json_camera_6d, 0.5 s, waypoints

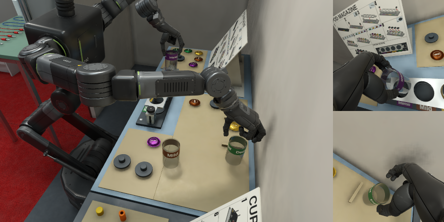R 233 76 747, 0 76 65, 97 15 -18, 70, tips 15 4 124, 24 89 126, 7 90 125, -10 41 66, -21 39 59. L 22 -264 1070, -1 84 55, -97 13 -22, 48, tips 15 -15 124, 23 -78 125, 6 -79 125, -10 -43 56, -22 -42 51. Base. Camera 660, 0 -76 -65
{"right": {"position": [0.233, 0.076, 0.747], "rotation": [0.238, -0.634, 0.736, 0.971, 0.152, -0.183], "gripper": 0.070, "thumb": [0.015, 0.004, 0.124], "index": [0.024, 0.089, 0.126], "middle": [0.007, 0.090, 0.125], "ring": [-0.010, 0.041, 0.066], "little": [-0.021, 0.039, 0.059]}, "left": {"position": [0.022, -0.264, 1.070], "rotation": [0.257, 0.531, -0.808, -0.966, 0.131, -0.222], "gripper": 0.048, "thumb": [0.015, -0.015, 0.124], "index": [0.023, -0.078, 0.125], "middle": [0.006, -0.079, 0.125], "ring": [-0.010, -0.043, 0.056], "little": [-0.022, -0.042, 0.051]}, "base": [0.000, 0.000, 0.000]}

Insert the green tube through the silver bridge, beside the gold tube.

{"right": {"position": [0.234, 0.077, 0.747], "rotation": [0.238, -0.635, 0.735, 0.971, 0.152, -0.183], "gripper": 0.071, "thumb": [0.015, 0.004, 0.124], "index": [0.024, 0.090, 0.126], "middle": [0.007, 0.090, 0.125], "ring": [-0.010, 0.041, 0.066], "little": [-0.021, 0.039, 0.059]}, "left": {"position": [0.013, -0.264, 1.091], "rotation": [0.279, 0.526, -0.803, -0.960, 0.138, -0.243], "gripper": 0.034, "thumb": [0.018, -0.060, 0.109], "index": [0.021, -0.053, 0.119], "middle": [0.006, -0.056, 0.117], "ring": [-0.011, -0.043, 0.055], "little": [-0.021, -0.041, 0.051]}, "base": [0.000, 0.000, 0.000]}
